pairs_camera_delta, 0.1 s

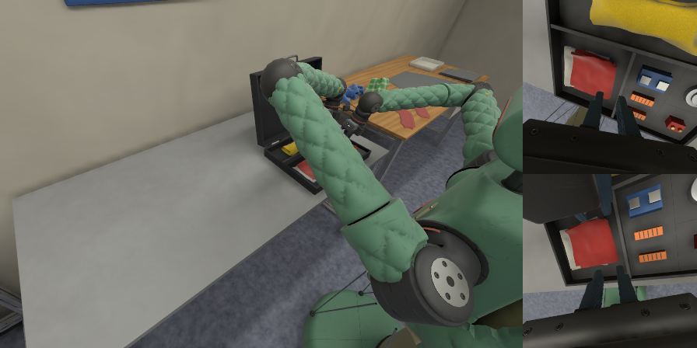R 362 -138 1060, -34 70 63, 73 -22 64, 22. L 301 -191 1110, -12 89 44, 73 -22 64, 22. Base. Camera 772, 4 -72 -69

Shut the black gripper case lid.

R: position x=+8 y=-6 z=-1 rotation rx=+0.9 ry=+0.4 rz=-0.4 grip=+5 | L: position x=-3 y=-7 z=-5 rotation rx=+1.2 ry=+2.0 rz=+1.5 | base forward=+0 left=+0 turn_left=+0.0
